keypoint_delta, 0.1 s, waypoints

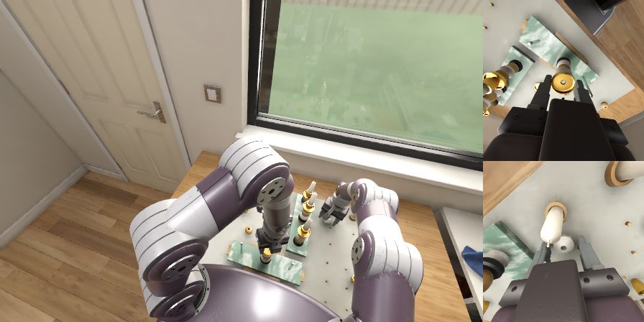R 408 874 428, 0 100 -1, 78 0 -63, 56. L 95 718 244, 0 100 -1, -98 -1 -19, 46. Base. Camera 907, 0 74 67, 100 0 0

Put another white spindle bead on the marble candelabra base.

R500506499530500476468500526 L500510499509499504490499499 B501500500
